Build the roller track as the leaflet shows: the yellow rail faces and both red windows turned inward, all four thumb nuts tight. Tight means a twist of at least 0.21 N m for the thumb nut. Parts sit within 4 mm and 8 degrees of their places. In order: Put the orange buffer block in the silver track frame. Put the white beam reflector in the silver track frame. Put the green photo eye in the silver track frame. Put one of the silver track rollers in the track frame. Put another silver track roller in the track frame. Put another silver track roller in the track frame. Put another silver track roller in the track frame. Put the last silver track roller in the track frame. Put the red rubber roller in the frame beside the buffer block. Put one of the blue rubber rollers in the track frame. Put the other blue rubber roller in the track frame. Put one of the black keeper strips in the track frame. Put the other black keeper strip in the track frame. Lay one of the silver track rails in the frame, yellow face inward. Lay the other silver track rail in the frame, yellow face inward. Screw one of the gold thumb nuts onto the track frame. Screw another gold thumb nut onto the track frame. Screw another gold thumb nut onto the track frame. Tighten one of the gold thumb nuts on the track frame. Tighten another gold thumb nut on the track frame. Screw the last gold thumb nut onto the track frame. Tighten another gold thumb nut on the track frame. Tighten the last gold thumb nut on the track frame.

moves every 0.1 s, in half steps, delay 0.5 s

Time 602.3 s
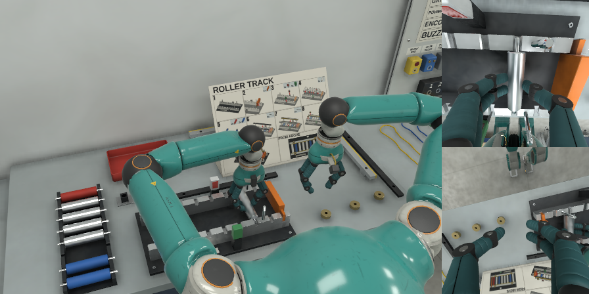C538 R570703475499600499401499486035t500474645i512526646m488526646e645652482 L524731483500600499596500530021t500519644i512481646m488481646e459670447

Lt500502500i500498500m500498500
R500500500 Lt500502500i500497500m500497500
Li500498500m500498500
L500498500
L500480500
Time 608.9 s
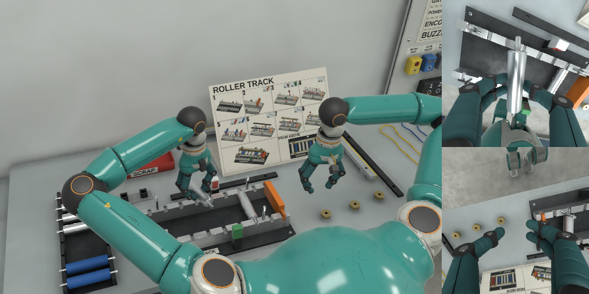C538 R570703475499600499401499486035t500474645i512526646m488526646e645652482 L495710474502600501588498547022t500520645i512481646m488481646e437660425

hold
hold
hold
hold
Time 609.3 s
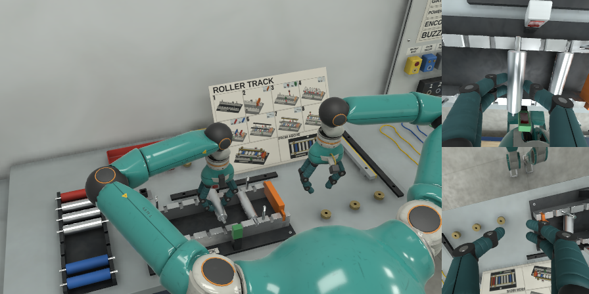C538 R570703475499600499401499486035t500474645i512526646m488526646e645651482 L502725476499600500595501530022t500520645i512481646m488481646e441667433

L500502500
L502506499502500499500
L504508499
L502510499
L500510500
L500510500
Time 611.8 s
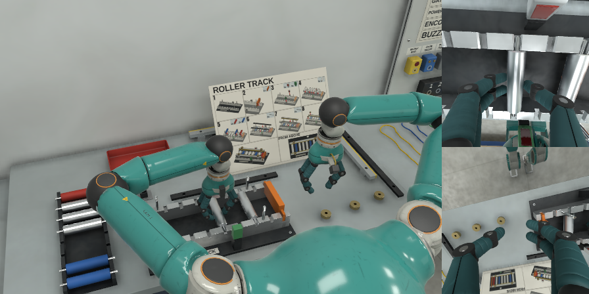C538 R570703475499600499401499486035t500474645i512526646m488526646e645651482 L502732476499600501595500530026t500522645i512479647m488479646e441671433

L486436497499494498500i500499500
L466424494500482496500t500501501i500499500m500499501
L429432488504460492500e456464435
L398450485505444492500t500501500e443470410
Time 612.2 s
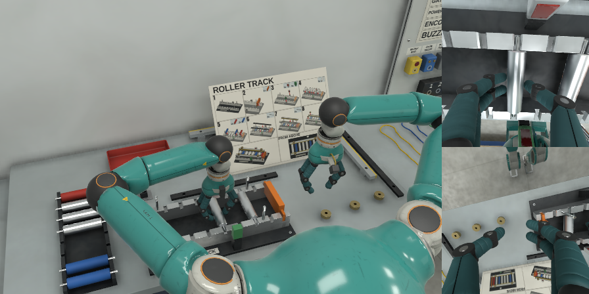C538 R570703475499600499401499486035t500474645i512526646m488526646e645651482 L502731476499600501595500530029t500523645i512478647m488478646e441670433

L380472483505438492500
L376488482505438492500
L375502481505440492500
L373506481507442495500
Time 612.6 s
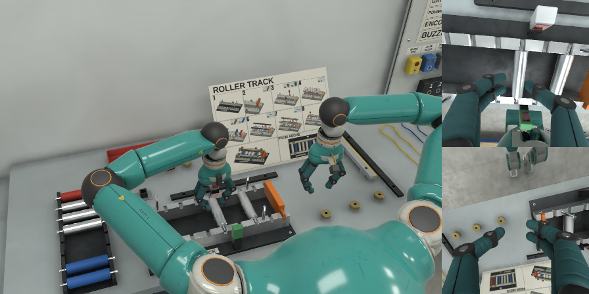C538 R570703475499600499401499486035t500474645i512526646m488526646e645652482 L497717475501600502592498539031t500524646i512477647m488476646e436663425

L373508481507444497500
L376508482509444496500
L376508482509444496500
L376510482510444498500
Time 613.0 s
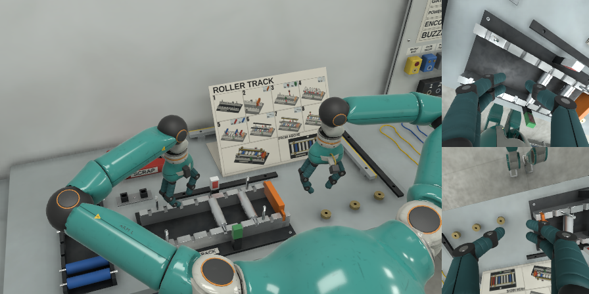C538 R570703475499600499401499486035t500474645i512526646m488526646e645652482 L472712471506600508564490576032t500525645i512476647m488476647e425662403

L379516484511440500500
L382528489509440501500
L392548496509448501500
L412562503507460502500
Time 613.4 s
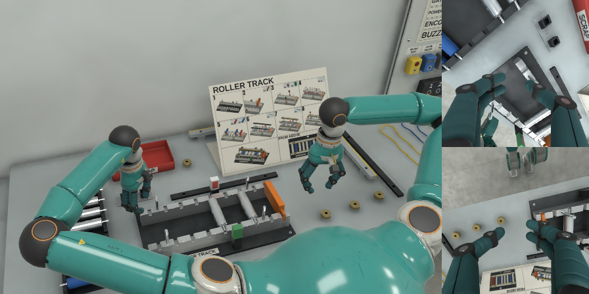C538 R570703475499600499401499486035t500474645i512526646m488526646e645651482 L448714468505599515531484594032t500525645i512476647m488476647e422662388

L445560508503478503500
L478548508e499508513
L494526507e501498508
Le501498502
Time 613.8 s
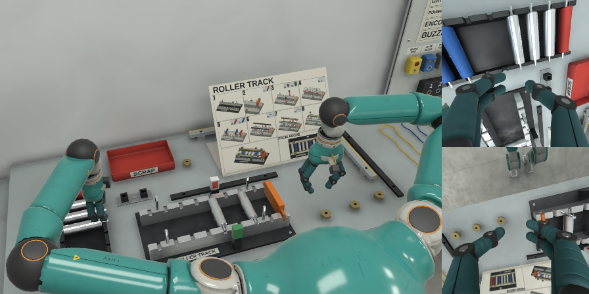C538 R570703474499600499401499486035t500474645i512526646m488526646e645651482 L418719465496597523484477596032t500525645i512476647m488476647e421662376

hold
hold
hold
L500514504
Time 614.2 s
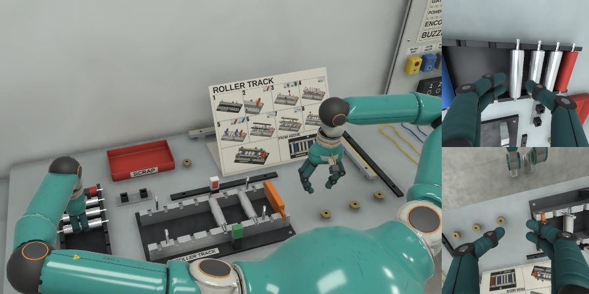C538 R570703475499600499401499486035t500474645i512526646m488526646e645652482 L408730466492597524470474592032t500525645i512476647m488476647e420664378

L496528508499500498500
L496534508
L496530508t500496500i500504500m500505500
L498522505i500505500m500506500
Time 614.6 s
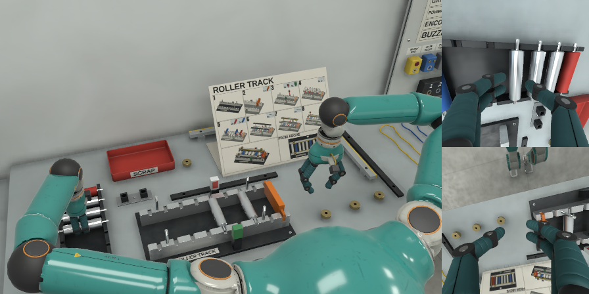C538 R570703475499600499401499486035t500474645i512526646m488526646e645652482 L408730466492597525471474592032t500525645i512476647m488476647e420664378

L499510503t500496500i500505500m500506500
Lt500499500i500501500m500501500
Lt500494498i500504498m500505498
Lt500488496i500509497m500509497
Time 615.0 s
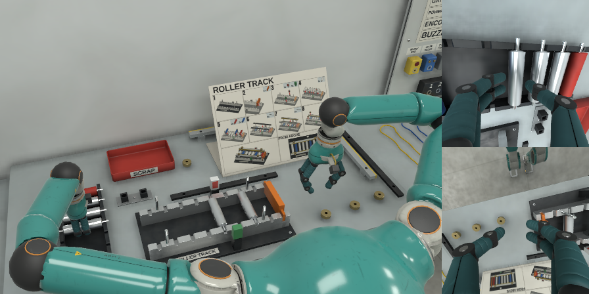C538 R570703475499600499401499486035t500474645i512526646m488526646e645652482 L407736468493597524471475592032t500525645i512476647m488476647e420666381

Lt500484494i500512496m500512495
L500496500
L500482500t500485494i500512496m500513495
L503460501m500513496
L513442501502502499500
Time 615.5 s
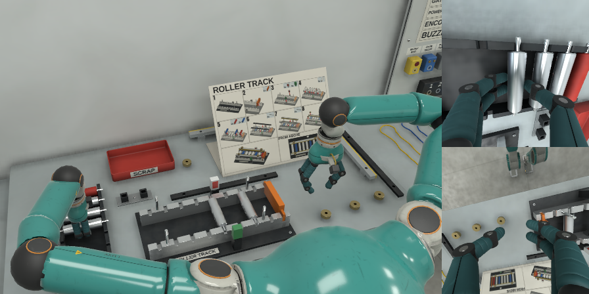C538 R570703475499600499401499486035t500474645i512526646m488526646e645652482 L407738468492597524471475592024t500522645i512481646m488481647e420666381

L530430501500510500500
L560430501500526500500
L589438503500542500500
L607450505500552500500
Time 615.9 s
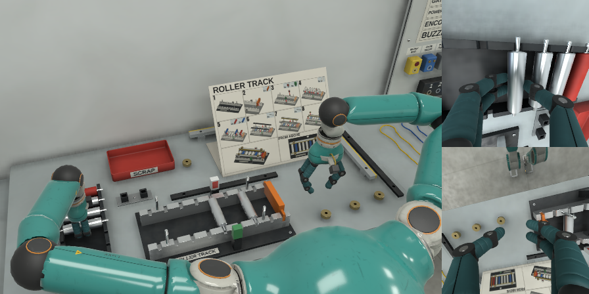C538 R570703475499600499401499486035t500474645i512526646m488526646e645652482 L407736468492597524471474592022t500520645i512481646m488481646e420665381

L614460507500558500500
L615468506499560498500
L615472506499558498500e504494533
L616472508500556500500e505494541
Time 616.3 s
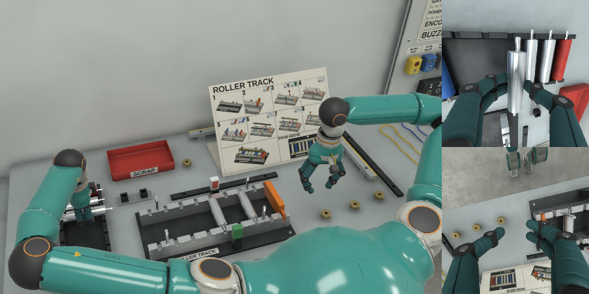C538 R570703475499600499401499486035t500474645i512526646m488526646e645652482 L417721469496597526483474595022t500520645i512481646m488481647e421662379

L618472507500556500500e508492548
L618476507500558500500
L617482505498562501500
L616500508499570498500
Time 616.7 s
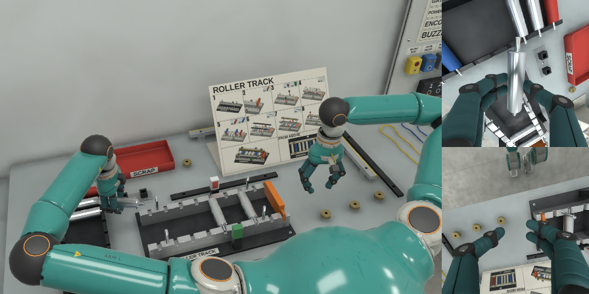C538 R570703475499600499401499486035t500474645i512526646m488526646e645652482 L441713470507596525524474593022t500520645i512481646m488481647e421661383

L610524508499574498500
L588556506499564498500
L559578503500546500500
L530574501500526500500
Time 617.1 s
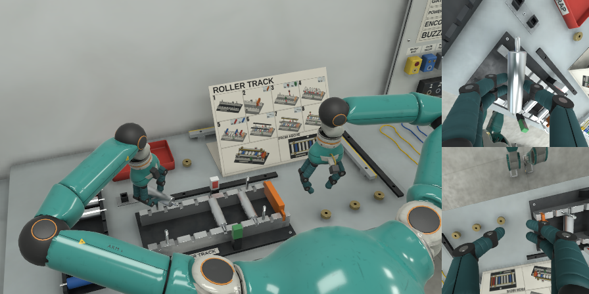C538 R570703475499600499401499486035t500474645i512526646m488526646e645652482 L464708471515597521557474578022t500520645i512481646m488481647e423660392

L511554500e502518510
L502528499e500502500
L500508500e500502500
Le499498498
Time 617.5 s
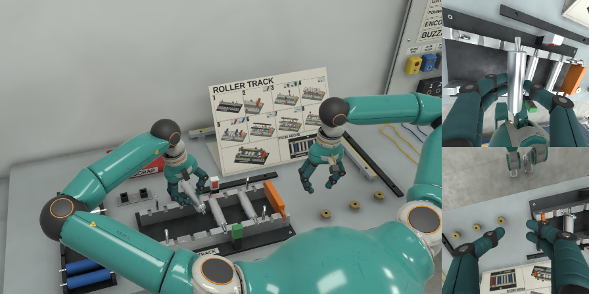C538 R570703475499600499401499486035t500474645i512526646m488526646e645652482 L488715472524597509590474536022t500520645i512481646m488481647e427666410

hold
hold
hold
hold
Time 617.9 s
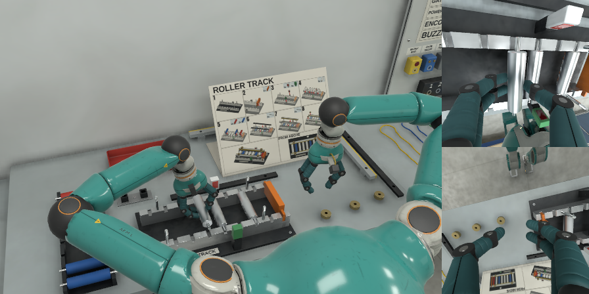C538 R570703475499600499401499486035t500474645i512526646m488526646e645652482 L491725472525597508592474529022t500520645i512481646m488481647e427669412

hold
L499502498500502500500
L499508498
L499510498
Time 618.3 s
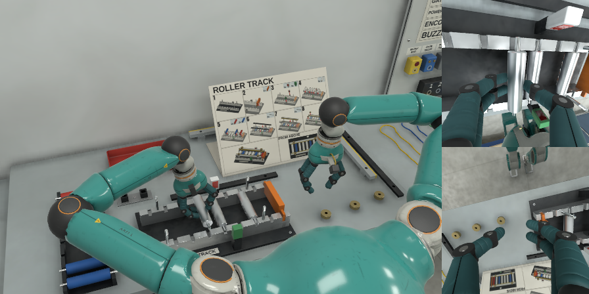C538 R570703475499600499401499486035t500474645i512526646m488526646e645652482 L491725472525597508592474530022t500520645i512481646m488481647e427668412

L499510498
L500510500
L500510500
L500510500
L500510500
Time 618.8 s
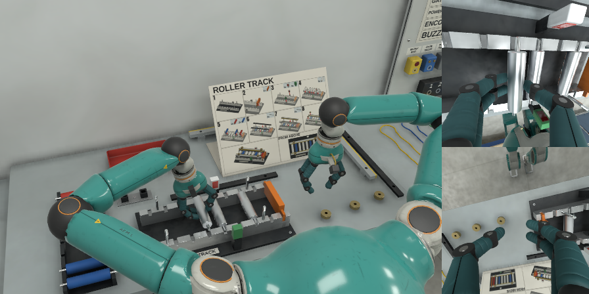C538 R570703475499600499401499486035t500474645i512526646m488526646e645652482 L491726472525597508592474529022t500520645i512481646m488481647e427669412

L500510500
L500510500
L500510500
L500508500
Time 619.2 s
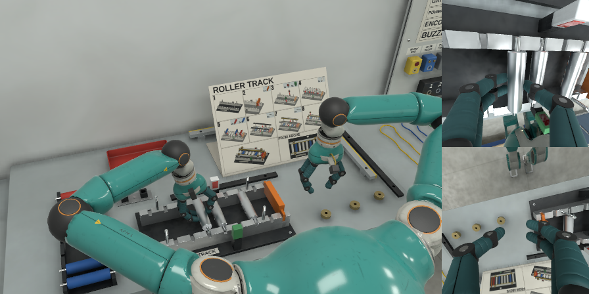C538 R570703475499600499401499486035t500474645i512526646m488526646e645652482 L491729472525597507592474529022t500520645i512481646m488481647e427670412

L500504500
hold
hold
L500504500t500492498i500506499m500507498
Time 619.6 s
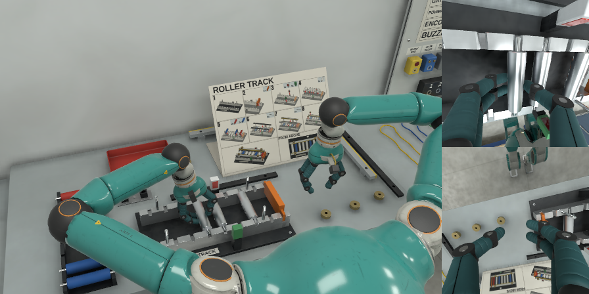C538 R570703475499600499401499486035t500474645i512526646m488526646e645652482 L491731472525597508592474529022t500520645i512481646m488481647e427671412

Lt500500501i500501500m500501500
Lt500502500i500499500m500498500
Lt500502500i500497500m500497500
Lt500502499m500497500
Li500498500
L500496500
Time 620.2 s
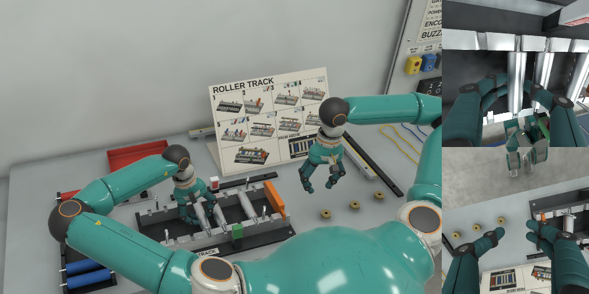C538 R570703475499600499401499486035t500474645i512526646m488526646e645652482 L491732472525597508592474529024t500521645i512481646m488481647e427671412

L495480498i500499500m500498500
L488460496i500499500
L476438494500494500500t500500501i500499500
L462422495497482499500i500499500
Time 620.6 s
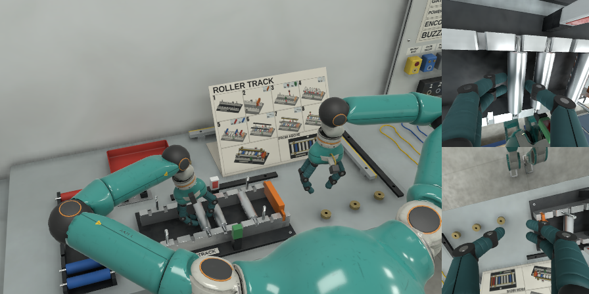C538 R570703475499600499401499486035t500474645i512526646m488526646e645652482 L491732472525597507592474529029t500524645i512478647m488478647e427672412

L434420495499454498500
L407434497500430500500
L389462499500420500500t500501500
L380490504500420500500
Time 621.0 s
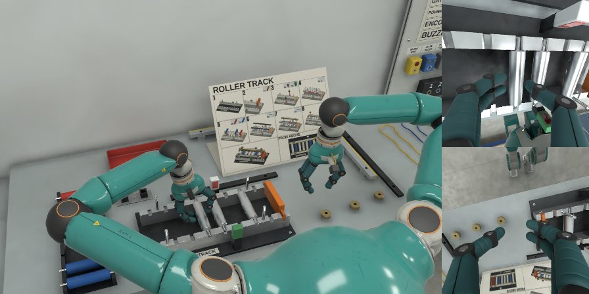C538 R570703475499600499401499486035t500474645i512526646m488526646e645652482 L488724471525597508592474530031t500525645i512477647m488476647e426668409

L375514508500426500500
L377528508500432500500
L377534508500432500500e497498469
L379534509501434502500
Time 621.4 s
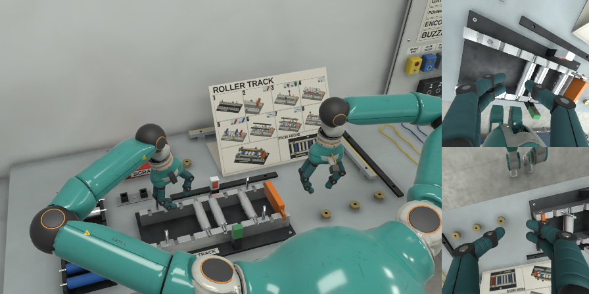C538 R570703474499600499401499486035t500474645i512526646m488526646e645652482 L470711471519596518569474567031t500525646i512476647m488476647e423662395

L380534511501434502500
L380536511501436502500
L383538512501446502500
L393540510500460500500
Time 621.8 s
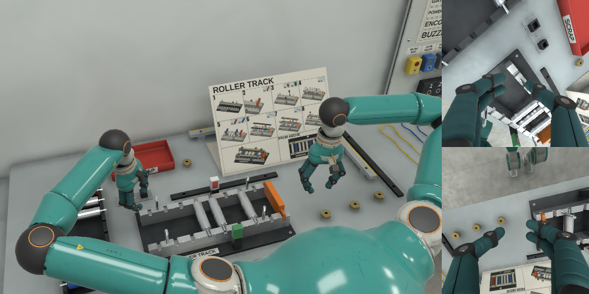C538 R570703475499600499401499486035t500474645i512526646m488526646e645652482 L442716473508597525524474593032t500525646i512476647m488476647e421662385

L423540510501478502500
L455534511499492503500
L481520507
hold
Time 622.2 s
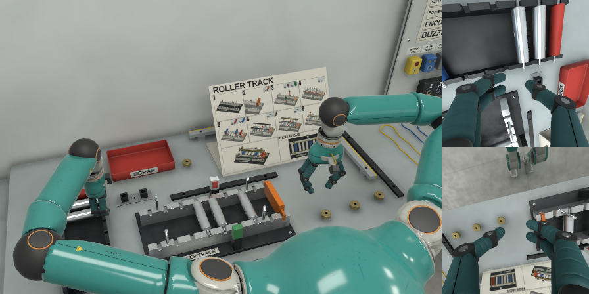C538 R570703475499600499401499486035t500474645i512526646m488526646e645652482 L416723475496597526480474595032t500525646i512476647m488476647e421665385

L500500500
hold
hold
L497510503
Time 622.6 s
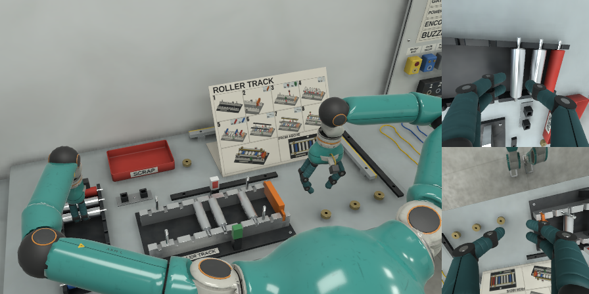C538 R570703475499600499401499486035t500474645i512526646m488526646e645652482 L404730477493597524471475592032t500525646i512476647m488476647e420668389

L495518508
L496524508
L498526507
L498524507
L498520505t500495500i500504500m500505500
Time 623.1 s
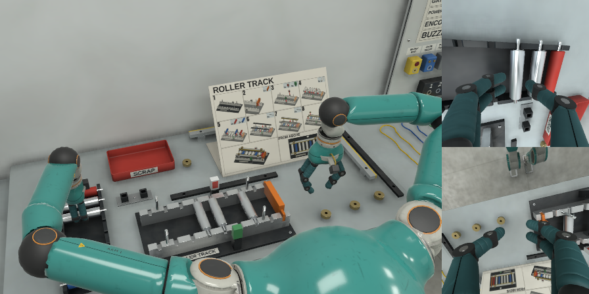C538 R570703475499600499401499486035t500474645i512526646m488526646e645652482 L404731477493597525471474592032t500525646i512476647m488476647e420668389

L499514503t500494500i500505500m500506500
L499508503i500505500
Lt500497499i500502499m500502499
Lt500491497i500506498m500506498
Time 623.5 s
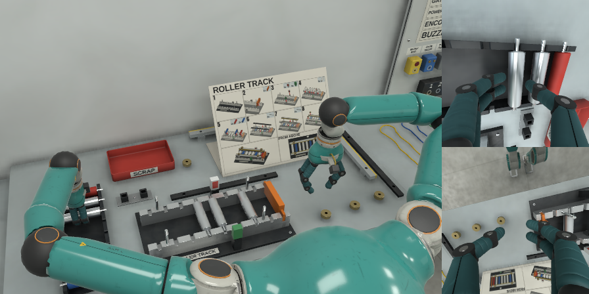C538 R570703475499600499401499486035t500474645i512526646m488526646e645652482 L403736479493597524471474592032t500525646i512476647m488476647e420670392

L500502500t500486494i500510496m500511496
Lt500484494i500511496m500512496
L500498500t500484494i500512496m500513496
L500480500e500486496
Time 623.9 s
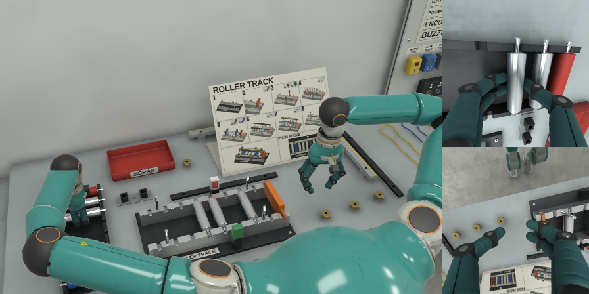C538 R570703475499600499401499486035t500474645i512526646m488526646e645652482 L403738479493597525471474592025t500521646i512480647m488480647e420671392

L504458499i500512496
L518436497501504502500t500485494
L538426494500514500500
L567424492500534500500
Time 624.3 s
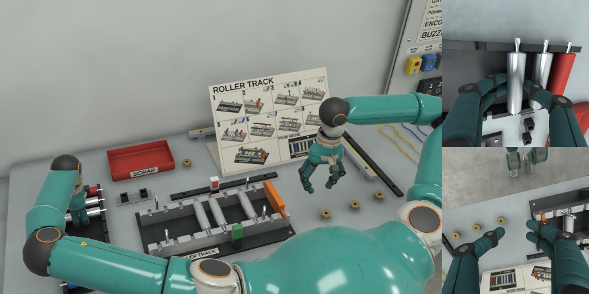C538 R570703475499600499401499486035t500474645i512526646m488526646e645652482 L403738479493597524471474592022t500520645i512480646m488481646e420671392

L597436485500552500500
L615450482500562500500
L620458483499566498500
L622464484499566498500
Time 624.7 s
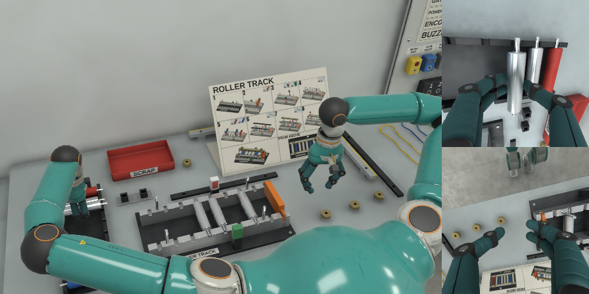C538 R570703475499600499401499486035t500474645i512526646m488526646e645651482 L407726479493597525475474593022t500520645i512480646m488481647e421666390

L624468483500566500500
L625470485500566500500e506490521
L624474483497568499500e509488535
L622492484497574499500
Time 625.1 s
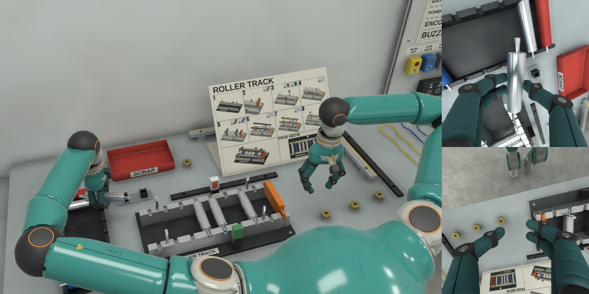C538 R570703475499600499401499486035t500474645i512526646m488526646e645651482 L430714476504596526517474595022t500520645i512480646m488481647e421663386

L617514486500580500500
L596550489499574498500
L570578493499560498500
L537578497499536498500
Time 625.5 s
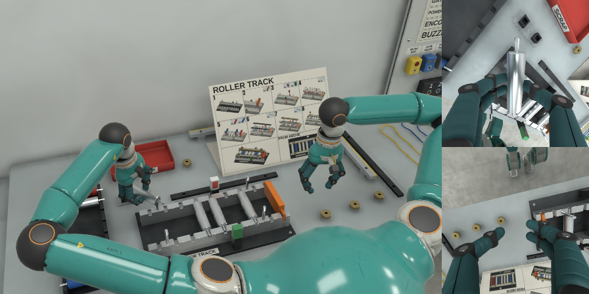C538 R570703475499600499401499486035t500474645i512526646m488526646e645651482 L454709472514597522555474579022t500520645i512480646m488481647e422661388

L515556499
L502528499
L499510498
hold
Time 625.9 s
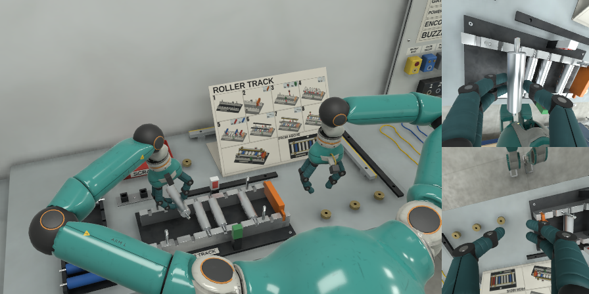C538 R570703475499600499401499486035t500474645i512526646m488526646e645652482 L478717469524597509590474535022t500520645i512480646m488481647e424665401

hold
hold
L500502500
L498506501498502501500
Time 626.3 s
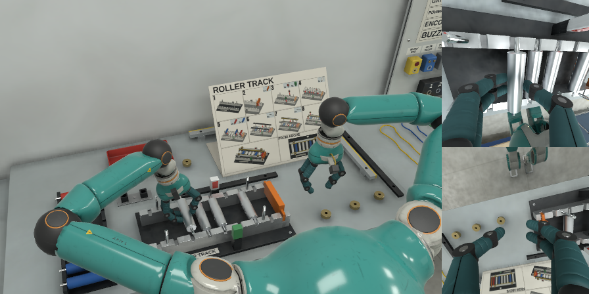C538 R570703475499600499401499486035t500474645i512526646m488526646e645652482 L480725469525596508592473529022t500520645i512480646m488481647e423668402

L498510501
L501510502
L501510502
L500510500
L499510498
L500510500
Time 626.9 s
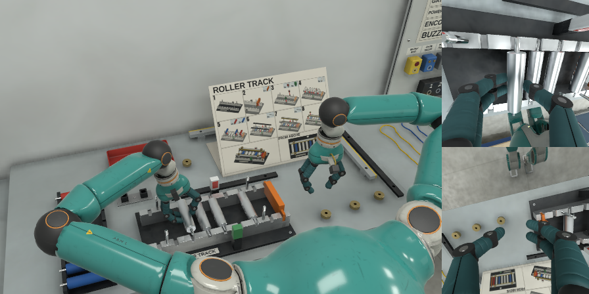C538 R570703475499600499401499486035t500474645i512526646m488526646e645652482 L480726469525597507592474529022t500520645i512480646m488481647e423669403

L500510500
L500510500
L500510500
L500510500
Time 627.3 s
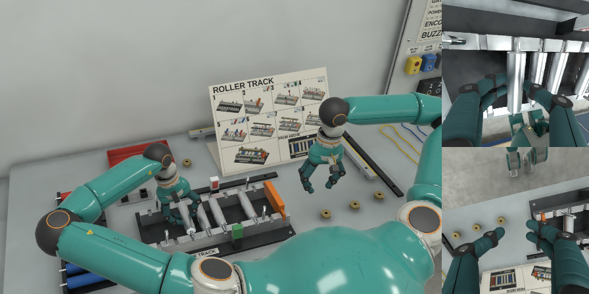C538 R570703475499600499401499486035t500474645i512526646m488526646e645652482 L480728469525597507592474529022t500520645i512480646m488481647e423670403

L500508500
hold
hold
L500504500t500492498i500506499m500507498
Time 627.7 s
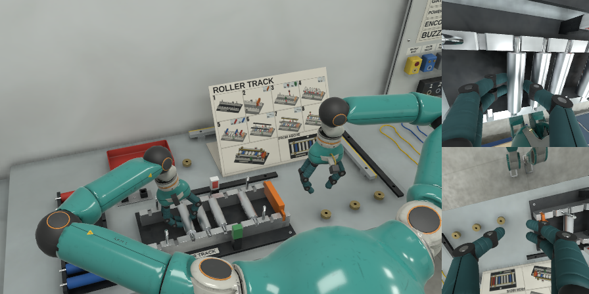C538 R570703475499600499401499486035t500474645i512526646m488526646e645652482 L480731469525597507592474529022t500520645i512480646m488481647e423671403

L500506500t500501500i500501500m500501500e499494498
Lt500501500i500499500m500499500
Lt500502500i500497500m500497500
Lt500502500i500497500m500497500
hold
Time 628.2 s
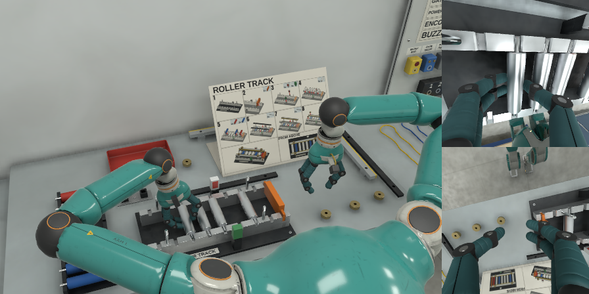C538 R570703475499600499401499486035t500474645i512526646m488526646e645652482 L480732469525597507592474529022t500520645i512480646m488481647e423671403

hold
L495480498m500498500
L489460498t500501500
L478438498500494500500i500499500m500499500
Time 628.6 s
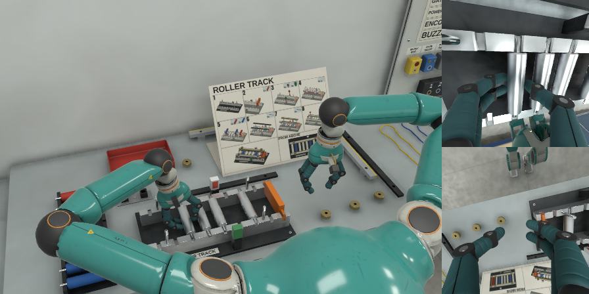C538 R570703475499600499401499486035t500474645i512526646m488526646e645652482 L480733469525597507592474529027t500523645i512478646m488479647e423670403

L464426496499482498500
L441422501499456498500
L417434508500432500500
L399460516500422500500
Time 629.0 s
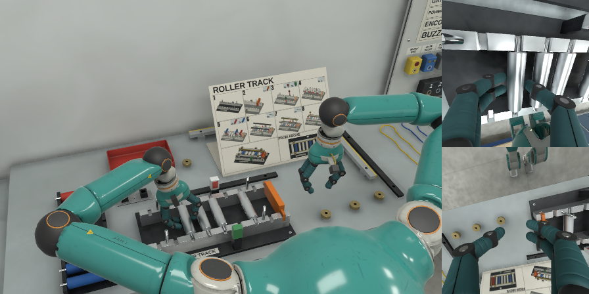C538 R570703475499600499401499486035t500474645i512526646m488526646e645652482 L479728469525597507592474529031t500524645i512477646m488476647e423669402

L388486525500418500500
L385510528500422500500
L385526530500428500500e498500490
L386532532501434502500
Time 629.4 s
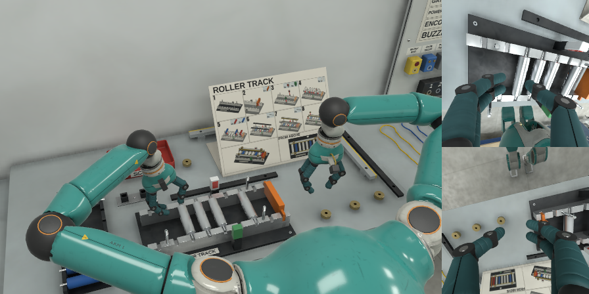C538 R570703475499600499401499486035t500474645i512526646m488526646e645652482 L467713469522596515579473555032t500525646i512476646m488476647e422663393

L387532534501434502500
L389538533501434502500
L389538533501436502500
L393540534501446502500
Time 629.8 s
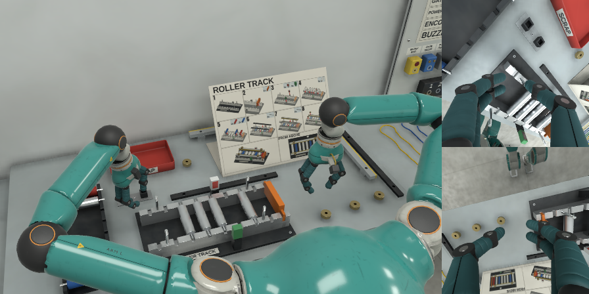C538 R570703475499600499401499486035t500474645i512526646m488526646e645652482 L442714475511596524535474590032t500525646i512476646m488476647e421663388

L401542533501460502500
L429540527501478502500
L460534517501492502500
L484522508
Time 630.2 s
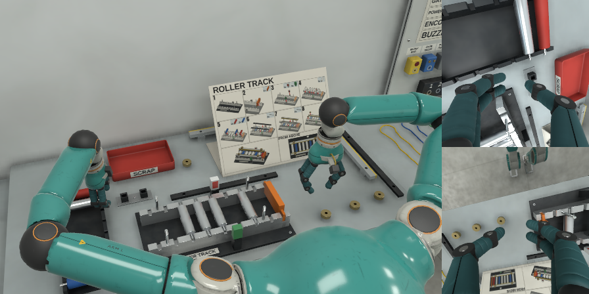C538 R570703475499600499401499486035t500474645i512526646m488526646e645652482 L417721482498597526489474596032t500525646i512476646m488476647e421666392

L495508504
hold
hold
hold
